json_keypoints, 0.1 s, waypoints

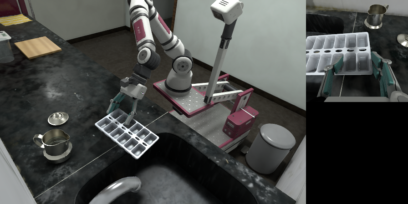R 866 221 92, 63 18 -76, 28 -96 1, 73. Camera 1136 762 659, -48 -61 -63, -82 57 7
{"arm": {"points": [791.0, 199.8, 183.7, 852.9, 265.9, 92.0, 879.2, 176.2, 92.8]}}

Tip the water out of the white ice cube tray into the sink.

{"arm": {"points": [792.0, 249.8, 183.4, 854.8, 312.8, 92.4, 879.4, 231.9, 92.6]}}
